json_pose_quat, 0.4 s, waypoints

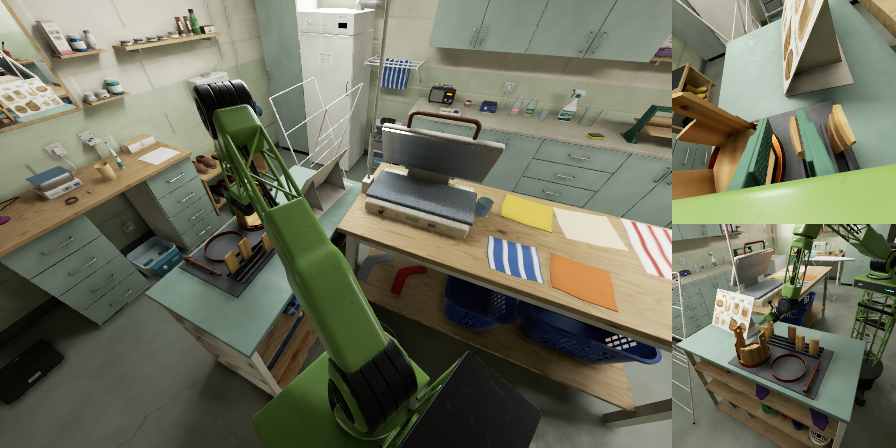R 941 -262 163, 37 -70 -61, -91 -40 -10, 32. Base. Camera 2 140 952, 54 -47 -70, -66 -75 0
{"arm": {"position": [0.941, -0.262, 0.163], "rotation": [0.203, 0.739, -0.508, 0.393], "gripper": 0.032}, "base": [0.000, 0.000, 0.000]}

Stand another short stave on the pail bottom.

{"arm": {"position": [0.938, -0.267, 0.163], "rotation": [0.257, 0.738, -0.489, 0.389]}}
